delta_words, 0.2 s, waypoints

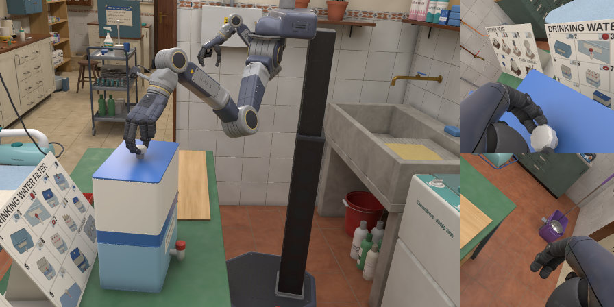R -79 340 2027, 0 100 0, -98 0 -18, 53, tips 15 13 124, 24 81 126, 7 81 125, -10 40 66, -21 39 59. L -209 388 995, 0 100 0, 46 0 89, 26, tips 17 -27 124, 24 -68 126, 6 -67 125, -10 -40 60, -21 -40 54. Base. Camera 740, 2 37 93, 100 -6 0

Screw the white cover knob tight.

R right 0 close 1t500500500i501500500m500500500r500500500l500500500 L right 0 cw 14 close 15t500472489i498516496m500512495r500499497l500499498 B500500500
